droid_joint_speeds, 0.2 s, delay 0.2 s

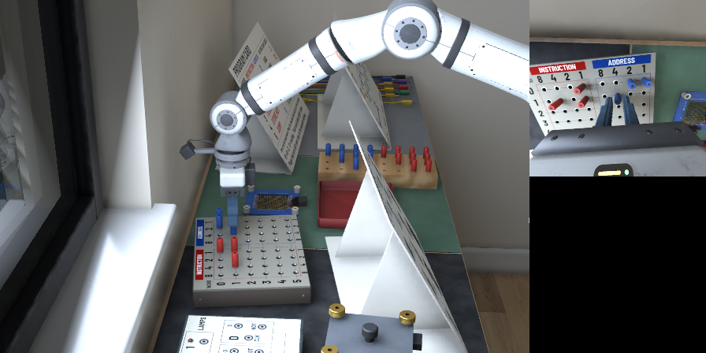R joints 12 63 63 0 54 -14, 743 -148 82, 1 0 -100, 3 -100 0, 18. Torso joints 512. Base. Camera 703 1344 880, -1 -90 -43, -100 2 0

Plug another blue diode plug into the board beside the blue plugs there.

[0.20, -0.26, 0.42, 0.00, -0.16, -0.16, 0.84, 0.000, 0.000, 0.000, 0.00]
